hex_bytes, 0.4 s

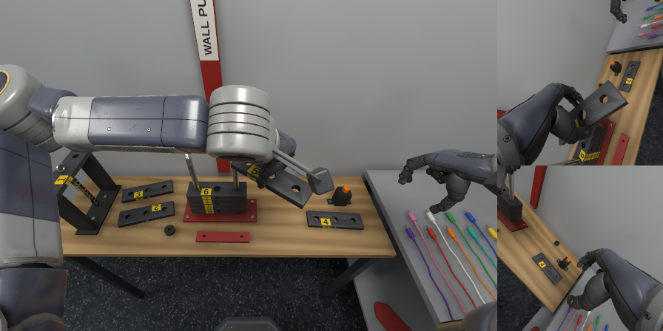R 364 372 259, -1 100 0, -27 0 96, 62, tips 15 8 124, 23 85 126, 6 86 125, -10 40 66, -22 39 59. L 47 343 288, -11 99 11, -60 3 -80, 49, tips 14 -15 124, 24 -78 125, 6 -79 126, -10 -43 56, -22 -42 51. Base. Head 0 48. Camera 1422, 0 74 67, 100 0 0

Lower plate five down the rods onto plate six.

8008008008008008005928008008008008008008008008008008008008008008004A58467FD76F7E1481A5E800800800800800800800800800800800800800800800800800800800800
